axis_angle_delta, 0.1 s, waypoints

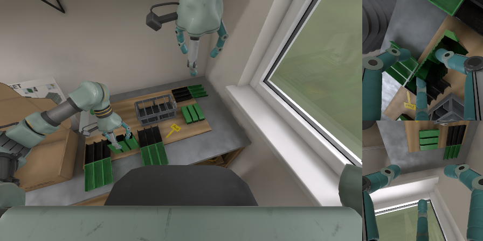R 445 -41 488, 28 -8 -96, 93 -24 29, 75, tips 0 -46 147, 39 22 147, -39 23 147. L 373 280 133, -31 -11 -94, 16 97 -17, 47, tips 0 31 147, 26 -15 147, -27 -18 147. Base. Head 0 54. Camera 99 2 678, 58 0 -81, 0 -100 0

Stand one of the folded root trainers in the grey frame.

right position: 0.0 0.0 0.0; gripper: 7.5; thumb: 0.0 0.0 0.0; index: 0.0 0.0 0.0; middle: 0.0 0.0 0.0
left position: 0.3 0.1 -0.1; rotation: 0.35 0.72 -0.60 0.7; gripper: 4.3; thumb: 0.0 -0.1 -0.2; index: -0.3 0.1 0.0; middle: 0.0 0.3 0.0
base: 0.0 0.0 0.0
head: 0.0 -0.1
